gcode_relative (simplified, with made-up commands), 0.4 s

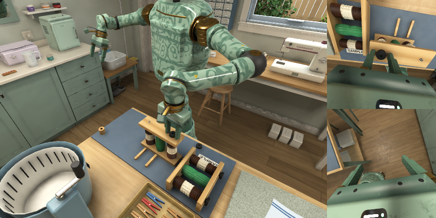R 434 -270 220, 43 8 -90, 19 -98 0, 110. L 419 465 161, 0 1 -100, 20 -98 -1, 37. Base. Camera 728 829 650, -46 -64 -62, -81 59 0

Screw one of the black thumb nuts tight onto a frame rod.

T2 G91 G1 X0.1 Y0.2 Z0.5 A-0.4 B-0.1 C44.5 S36.9
